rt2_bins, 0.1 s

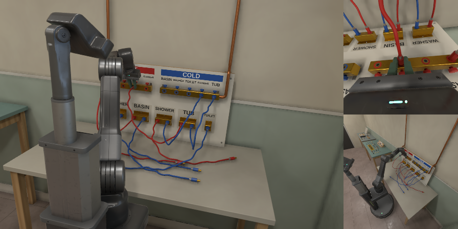R 760 179 1141, 47 -1 -88, 1 100 0, 16. Base. Camera -701 -380 1531, 92 19 -34, 23 -97 6

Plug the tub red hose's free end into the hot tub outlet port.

0 129 128 128 128 128 128 255 128 128 128
